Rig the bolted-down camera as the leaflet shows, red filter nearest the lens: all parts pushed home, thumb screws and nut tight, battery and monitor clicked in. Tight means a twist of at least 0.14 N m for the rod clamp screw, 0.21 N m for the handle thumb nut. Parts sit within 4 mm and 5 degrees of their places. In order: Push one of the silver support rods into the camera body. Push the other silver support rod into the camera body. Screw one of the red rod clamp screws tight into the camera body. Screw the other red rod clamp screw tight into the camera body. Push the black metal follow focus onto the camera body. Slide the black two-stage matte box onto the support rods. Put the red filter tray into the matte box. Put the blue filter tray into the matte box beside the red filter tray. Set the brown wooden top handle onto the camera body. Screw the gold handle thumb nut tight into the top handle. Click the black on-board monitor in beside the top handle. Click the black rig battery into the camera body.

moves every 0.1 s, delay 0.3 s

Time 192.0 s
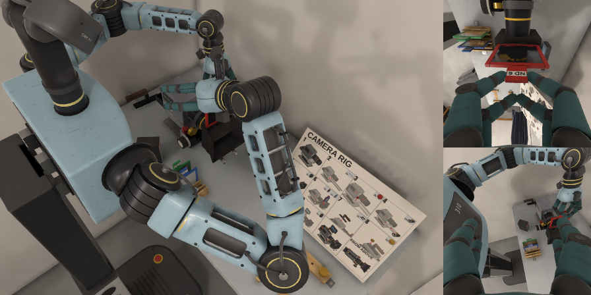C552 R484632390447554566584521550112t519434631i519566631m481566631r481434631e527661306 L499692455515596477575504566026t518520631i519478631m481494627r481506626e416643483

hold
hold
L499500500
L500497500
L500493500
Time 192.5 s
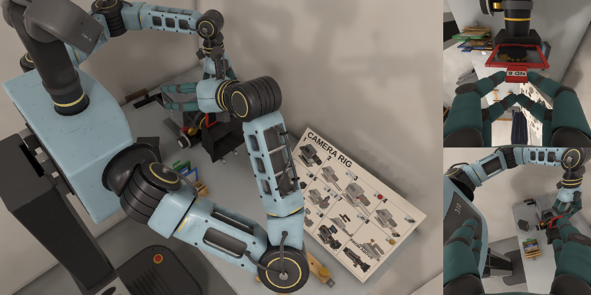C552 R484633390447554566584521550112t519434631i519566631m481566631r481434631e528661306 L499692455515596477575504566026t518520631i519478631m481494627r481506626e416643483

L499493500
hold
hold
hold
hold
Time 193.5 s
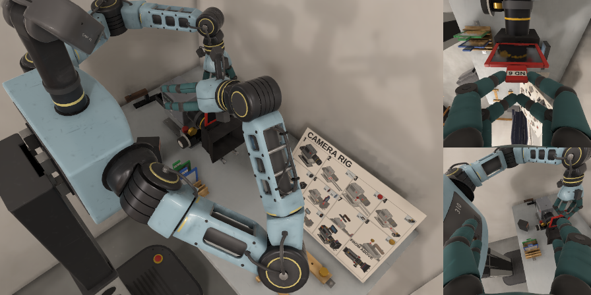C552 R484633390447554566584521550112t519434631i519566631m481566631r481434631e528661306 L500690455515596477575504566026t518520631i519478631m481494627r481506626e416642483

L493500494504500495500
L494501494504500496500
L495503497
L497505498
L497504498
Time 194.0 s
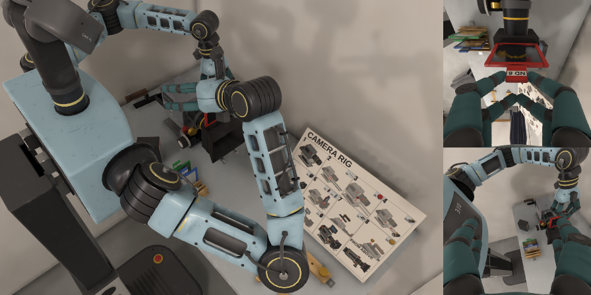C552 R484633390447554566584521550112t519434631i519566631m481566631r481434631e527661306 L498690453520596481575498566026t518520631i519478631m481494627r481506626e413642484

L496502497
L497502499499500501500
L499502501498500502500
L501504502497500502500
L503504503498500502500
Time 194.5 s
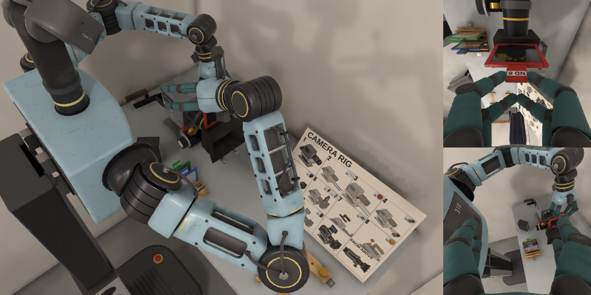C552 R485633390447554566584521550112t519434631i519566631m481566631r481434631e528661306 L497692452521596484575495566026t518520631i519478631m481494627r481506626e412642484

L502504502498500502500
L501503502t500488496i499521492
Li499521492
Li499521492
Lt500487496i499522492
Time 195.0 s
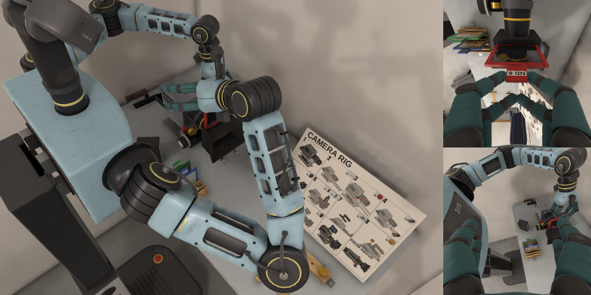C552 R485633390447554566584521550112t519434631i519566631m481566631r481434631e527661306 L498694453518596480575499566026t518520631i519478631m481494627r481506626e414643484

Li499522492
Li499522492
L499504500i498522492
L499512500i498521492
L499522500i498521492
L499529500i498521492
L498534500i498521492
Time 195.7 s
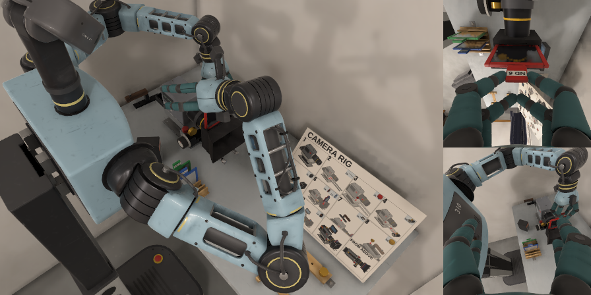C552 R484633390447554566584521550112t519434631i519566631m481566631r481434631e527661306 L498695453518596480575500566026t518521631i519478631m481494627r481506626e414644484

L498536500i498521492
L498534499i498521492
L498530499i498521492
L498524500i498521492
L499518500i498521492
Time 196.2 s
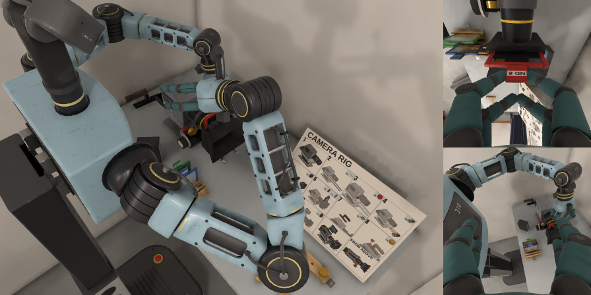C552 R484633390447554566584521550112t519434631i519566631m481566631r481434631e527661306 L499707453518596480575500566026t518520631i519478631m481494627r481506626e414649483

L498513500i498521492
L499509500i498521492
L499506500i498521492
L499504500i498521492
Li498521492
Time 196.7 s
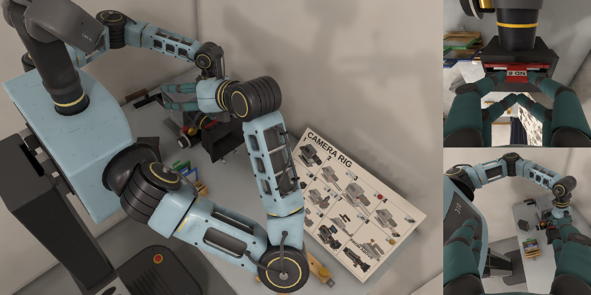C552 R484633390447554566584521550112t519434631i519566631m481566631r481434631e528661306 L499717453518596480575500566026t518520631i519478631m481494627r481506626e415653482

Lt501488496i498521492
Li498521492
Li498521492
Lt500487496i498522492
Li498522492
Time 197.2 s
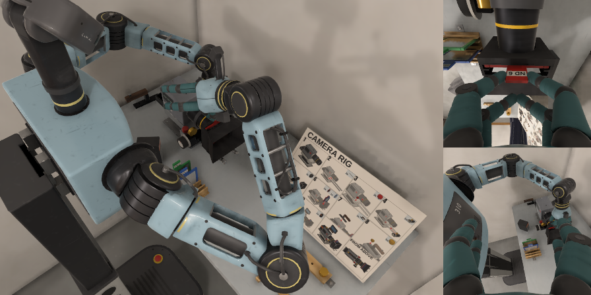C552 R484633390447554566584521550112t519434631i519566631m481566631r481434631e527661306 L499719453518596480575499566026t518520631i519478631m481494627r481506626e415654482

Lt500492498i499515496m500503499r500497499
L498500500t500498500i500503500m500501500r500499500
L498499500t500502500i500498500m500498500r500502500
Lt500504500i500497500m500496500r500504500
L498499499t500507500i500494500m500490501r500510501
Lt500511500i500490499m500483503r500517503
Lt500506500i500494499m500483503r500517503
Lt500502500i500498500m500486503r500514503
L499499500t500499500m500491502r500509502
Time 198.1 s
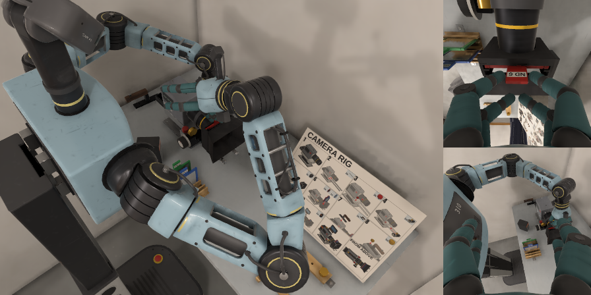C552 R485633390447554566584521550112t519434631i519566631m481566631r481434631e528661306 L499719453518596480575500566036t519526631i519474632m481488628r481512627e415654482

L498488500i500501500r500506501
L498474498m500497500
L488469484501500501500m500498500
L475476464503501502500
L462487445504501503500e496489503
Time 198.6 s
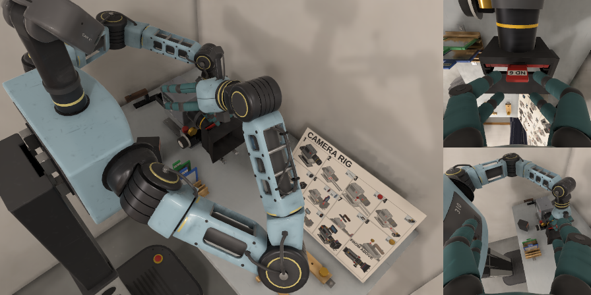C552 R485633390447554566584521550112t519434631i519566631m481566631r481434631e527661306 L498717453518596480575500566044t519530631i519470631m481471631r481529631e415654482

L454495433504501504500e502491500
L452505430504500505500
L452516430504500505500
L457533438503501504500
L463548448503501504500
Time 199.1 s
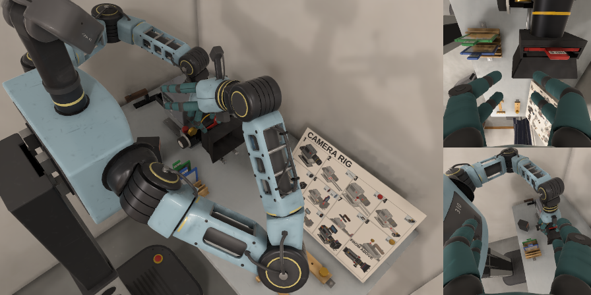C552 R484633390447554566584521550112t519434631i519566631m481566631r481434631e527661306 L489709438516597484575498566044t519530631i519470631m481470631r481530631e413649484

L474554463
L483552477
L490538488
hold
hold
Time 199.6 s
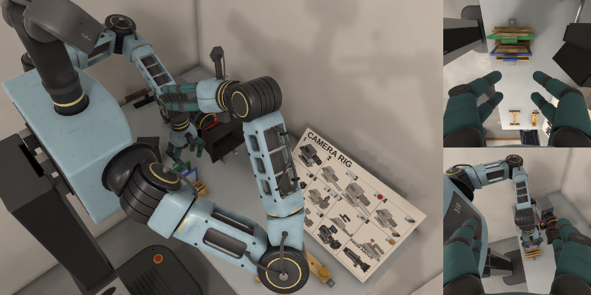C552 R485633390447554566584521550112t519434631i519566631m481566631r481434631e527661306 L472723414510599490575499566044t519530631i519470631m481470631r481530631e420655479

hold
hold
L499512500e502503498
L499524500500500501500e503508496
L498528500
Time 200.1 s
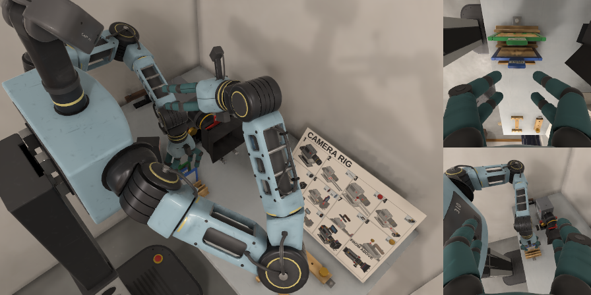C552 R484633390447554566584521550112t519434631i519566631m481566631r481434631e527661306 L470733411510599489576500566044t519530631i519470631m481470631r481530631e421661477

L498524500
L498515500
hold
hold
hold
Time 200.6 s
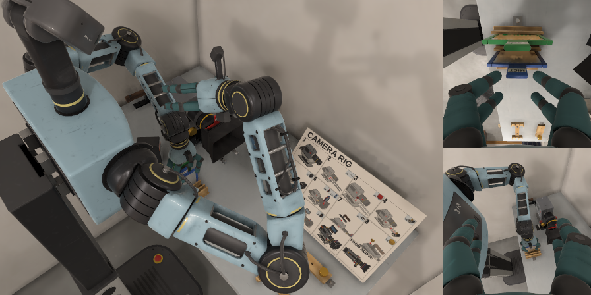C552 R485633390447554566584521550112t519434631i519566631m481566631r481434631e528661307 L470741411508599489576501565044t519530631i519470631m481470631r481530631e422664476

hold
Lt500488500i500512500m500512500r500489500
hold
Lt500492500i500508500m500508500r500492500
Lt500493498i500511497m500511497r500489497
Lt500483493i500527488m500525489r500475490
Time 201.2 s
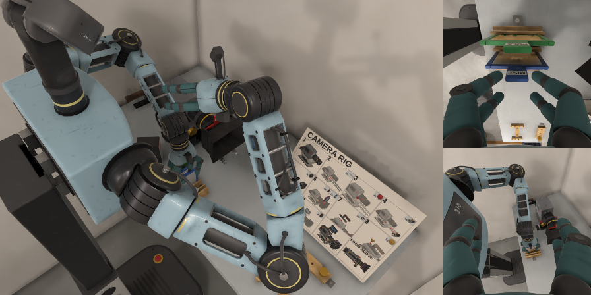C552 R485633390447554566584521550112t519434631i519566631m481566631r481434631e528661307 L470743411509599489576500566035t519525631i519474631m481474631r481526631e422665475

Lt500473486i500540477m500536478r500464479
Lt500476488i500538479m500528483r500472484
Lt500476490i500538481m500518490r500482490
Lt500478491i500535483m500515492r500484492
Lt500479492i500534484m500514493r500485493
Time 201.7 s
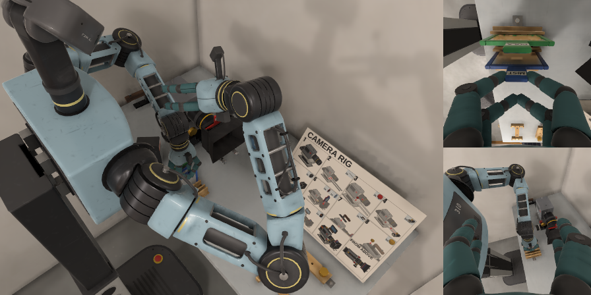C552 R485633390447554566584521550112t519434631i519566631m481566631r481434631e528661307 L470743411509599489576500566025t519519630i519478631m481495625r481505625e422665475

Lt500480492i500533485m500514493r500486493
Lt500481493i500531486m500512494r500488494
L499498499t500482494i500529488m500511495r500490495
L498490499t500483494i500528488m500509495r500491495
L499478500t499484495i500527490m500508496r500492496
L499463501t499485495i500525490m500507496r500493496
L501450503i500524491m500506497r500495497
L503438506t500486496i500523492m500505498r500496498
L506429510t500487496i500522492m500504498r500496498e497463510
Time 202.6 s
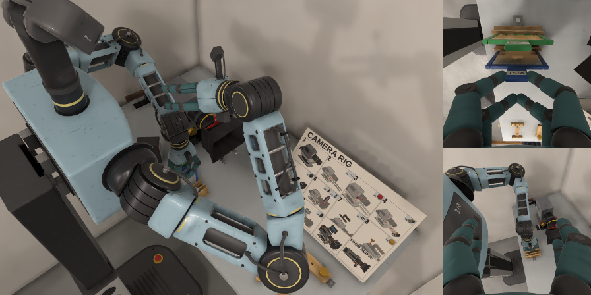C552 R485633390447554566584521550112t519434631i519566631m481566631r481434631e528661307 L470740411509599489576500566026t519520630i519478631m481494626r481506626e422663476

L508423513r500496498e496461509
L509421514i500521493m500503499r500497499e496461507
Re500499501 L510420515t500488496i500520493m500502499r500498499e496462505
L511421516i500519493e497464502
L516426522t500489497m500501500r500499500e496466501
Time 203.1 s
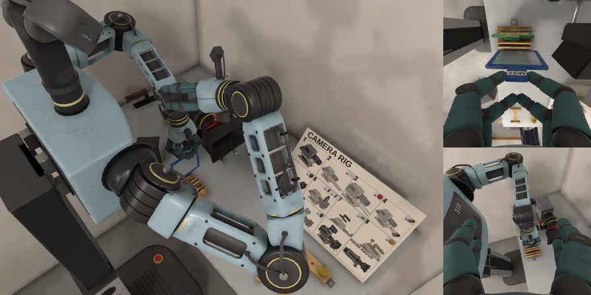C552 R485633390447554566584521550112t519434631i519566631m481566631r481434631e527661306 L472715414509599489575500566026t518520631i519478631m481494627r481507627e421651480

L522435531i500519494
L531455544
L539475554i500518494m500501499r500499499
L545491562t501490497i499517494m500500499r500500499
L545500563i499516495m500499500r500501500
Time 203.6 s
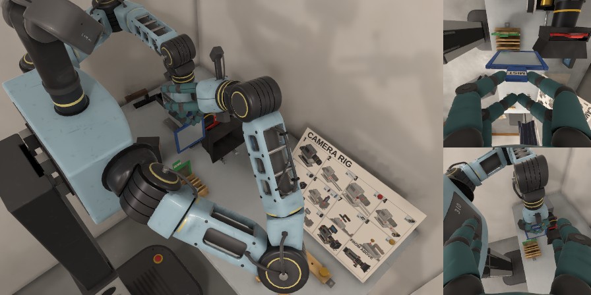C552 R484633390447554566584521550112t519434631i519566631m481566631r481434631e528661307 L479684422509599490576500566026t518521631i519478631m481493627r481507627e419636481

L537514552t500491497i499515495
L526528537t500490497i499517494m500501500r500499500
L514535521t500489496i499519493m500502499r500498499
L505532509m500503499r500497499
L500522503t500489497m500502499
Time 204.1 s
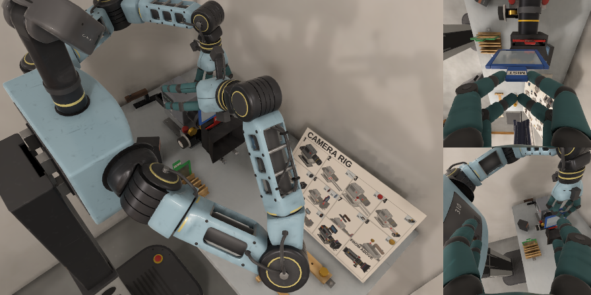C552 R485633390447554566584521550112t519434631i519566631m481566631r481434631e528661307 L496679446508599488576502565027t519521631i519478631m481493627r481508627e421636480

Li499519493m500502499
Lt500488497i499521493m500503499r500497499
Li499520493
Li499519493m500502499r500498499
Lt500489497i499518494m500501500r500499500
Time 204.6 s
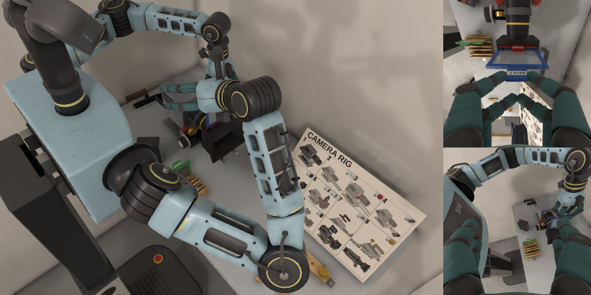C552 R484633390447554566584521550112t519434631i519566631m481566631r481434631e528661307 L500690451508599489576501565026t519521631i519478631m481493627r481507627e422641480

L499500500t500490497i499516495m500499500r500501500
L501502501499501502500t500491498i499514496m500498501r500502501
L503503501498501503500t500492498i499513496m500497501r500503501
L504504501497501504500i499513496
L502505501i499513496
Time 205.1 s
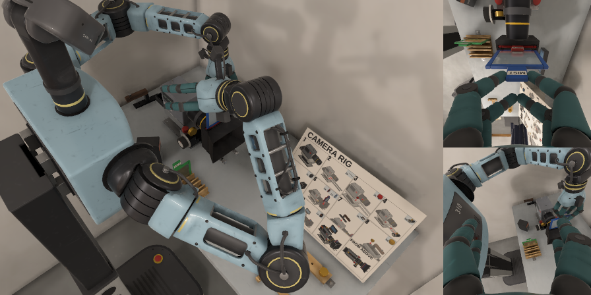C552 R485633390447554566584521550112t519434631i519566631m481566631r481434631e528661307 L500690451509599489576500565026t519521631i519478631m481493627r481507627e422641480

L500505501i499512496m500498501r500502501
L500504502i499513496
L500502502
L499502501501500499500
L497503498502500497500
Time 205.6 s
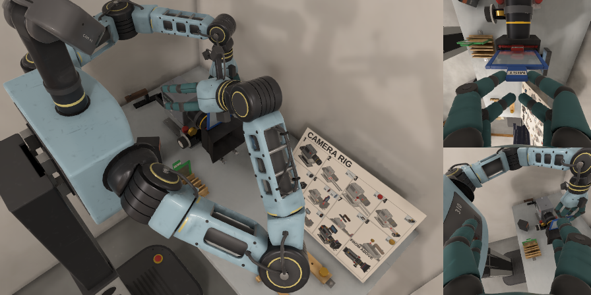C552 R485633390447554566584521550112t519434631i519566631m481566631r481434631e528661307 L502692452504599486576505565027t519521632i519478631m481490628r481510628e425642478

L495504497503500497500
L499499500500500500500
L500497501500500500500
hold
hold
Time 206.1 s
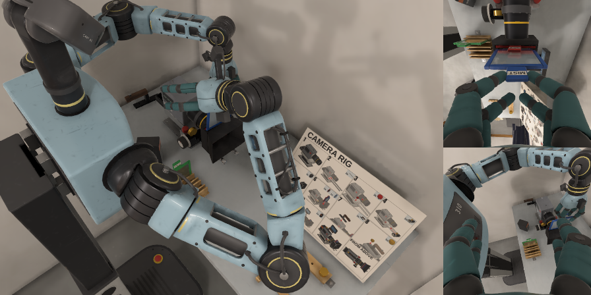C552 R485633390447554566584521550112t519434631i519566631m481566631r481434631e528661307 L502693452506599488576503565027t519521632i519478631m481490629r481511629e424642478

hold
L498499500500500500500
L498498500
L498495500501500499500
L498491500
L498492500
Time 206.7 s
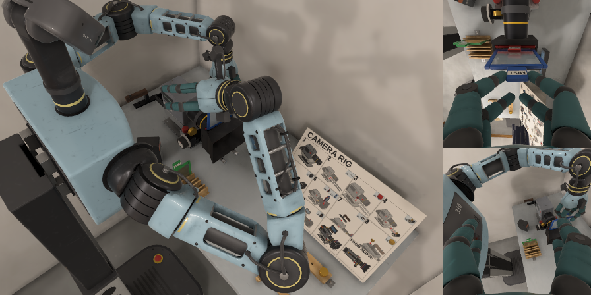C552 R485633390447554566584521550112t519434631i519566631m481566631r481434631e528661307 L502693452506599488576503565027t519522632i519478631m481490629r481511629e425642478

hold
hold
hold
hold
L496499498501500499500
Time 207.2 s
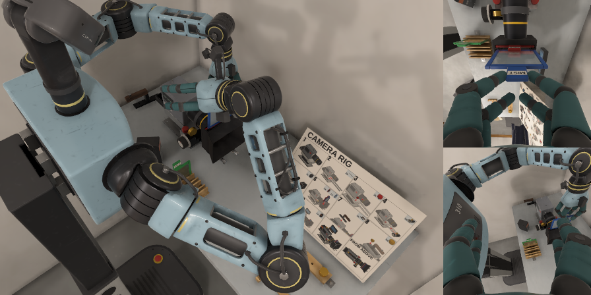C552 R484633390447554566584521550112t519434631i519566631m481566631r481434631e528661307 L502691452507599489576502565027t519522632i519478631m481490629r481511629e424641478

L494499496502500498500
L493499495503500497500
L493500495503500496500
L492500495503499496500
L493501496502499497500
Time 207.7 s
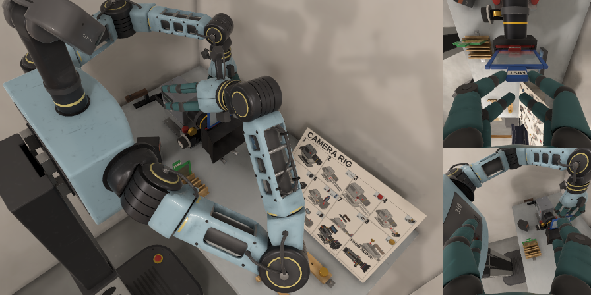C552 R485633390447554566584521550112t519434631i519566631m481566631r481434631e528661307 L502691451508599490576500565027t519522632i519478631m481490629r481511629e424641479

L495502496501500498500
L497504498
L496503498
L496503498
L497503499499500501500
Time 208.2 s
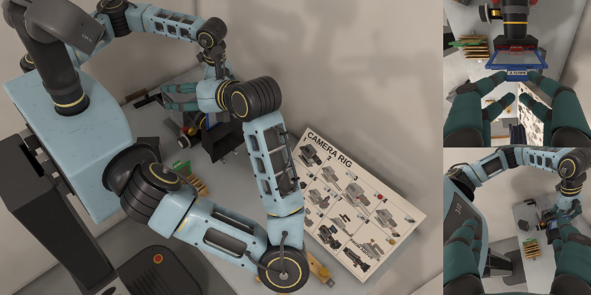C552 R484633390447554566584521550112t519434631i519566631m481566631r481434631e528661307 L500692450513599494576494565027t519522632i519478631m481490629r481511629e421641480

L499499500500500500500
hold
hold
hold
hold
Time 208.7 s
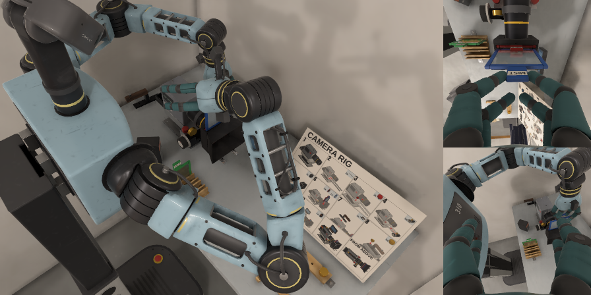C552 R484633390447554566584521550112t519434631i519566631m481566631r481434631e528661307 L499692449513599493576495565027t519522632i519479631m481490629r481511629e421642480

hold
L498495500m500501499r500499499
L498491500
L498491500
hold
Lt500490497i500514496m500501500r500499500
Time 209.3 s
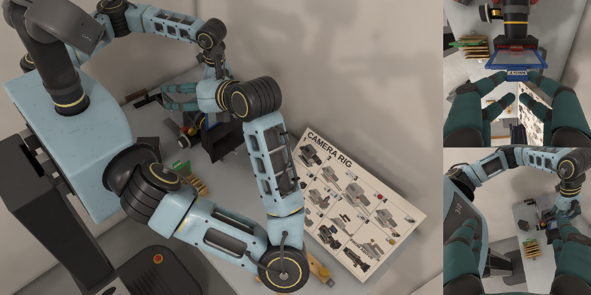C552 R484633390447554566584521550112t519434631i519566631m481566631r481434631e528661307 L499692449513599494576494565027t519522632i519478631m481490628r481511628e421641480

Lt500489497
Lm500502499r500498499
Lm500501500r500499500
L499500501499500501500t500491497i500514496m500499500r500501500
L501501502498500502500t500492497i500513496m500498501r500502501
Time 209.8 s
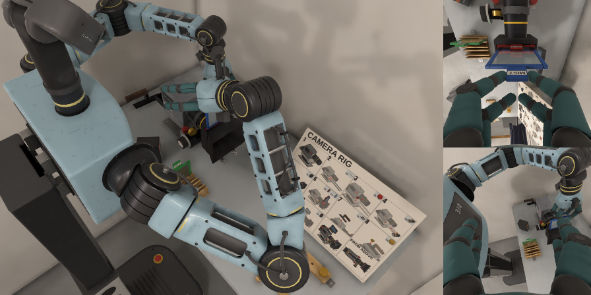C552 R485633390447554566584521550112t519434631i519566631m481566631r481434631e528661307 L499690449513599494576494565027t519521632i519478631m481491628r481509628e421641480

L502502504497500503500t500493498i500512497m500497501r500503501
L503503504496500504500r500503501
L503503505496500504500t500491497i500515495m500501499r500499499
L502504503497500503500t500490497i500517495m500503499r500497499
L500505502i500517494m500504498r500496498
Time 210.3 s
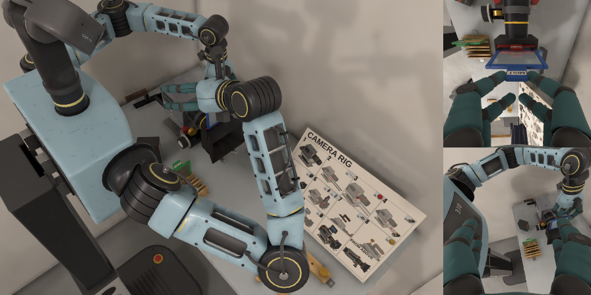C552 R484633390447554566584521550112t519434631i519566631m481566631r481434631e528661307 L500691450510599491576498565027t519521631i519478632m481490628r481511628e421641480

L500504502t500489496i500519493m500504498r500495498
L500503502i500518494m500503499r500497499
L498499500t500490497m500501500r500499500
hold
hold
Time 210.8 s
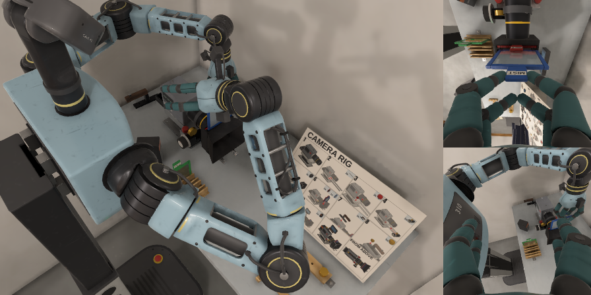C552 R484633390447554566584521550112t519434631i519566631m481566631r481434631e528661307 L501692451507599488576503565026t519520631i519478632m481493627r481508627e423642479

hold
hold
hold
L498495499
L498491500
L498491500
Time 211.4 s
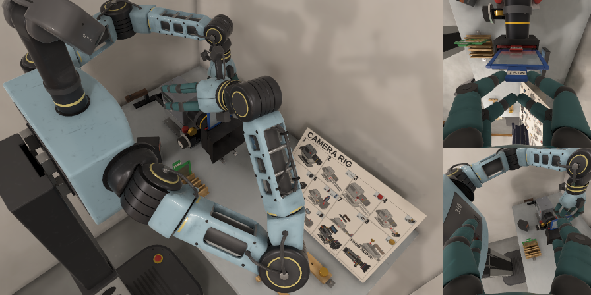C552 R485633390447554566584521550112t519434631i519566631m481566631r481434631e528661307 L501692451507599488576503565027t519520631i519478632m481493627r481508627e423642479

hold
Li500517494
hold
hold
L498500499
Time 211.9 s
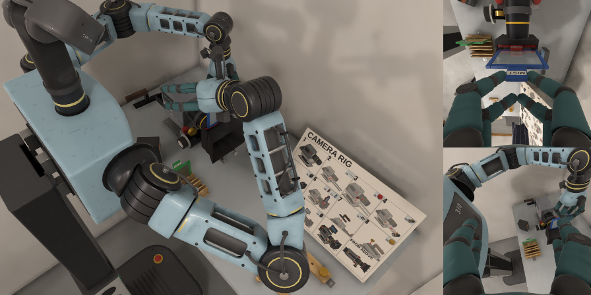C552 R485633390447554566584521550112t519434631i519566631m481566631r481434631e528661307 L501690451507599488576503565027t519521631i519478632m481493627r481508627e423641479

L497501497502500498500
L495502495503500497500
L494502494504500496500
L494502494504500496500
L494502494503500497500
L496503496502500498500
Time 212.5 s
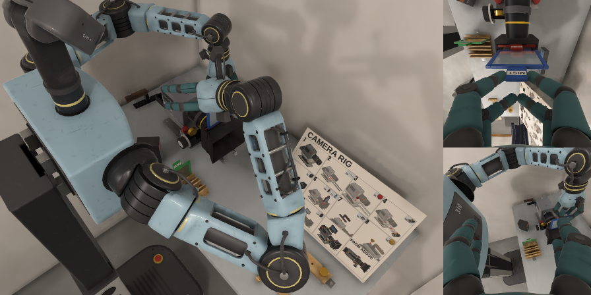C552 R485633390447554566584521550112t519434631i519566631m481566631r481434631e528661307 L501691450509599490576500565027t519521631i519478632m481493627r481508627e423641479

L497504498
L497504498
L496503498
L497502499499500501500
L499502501498500502500
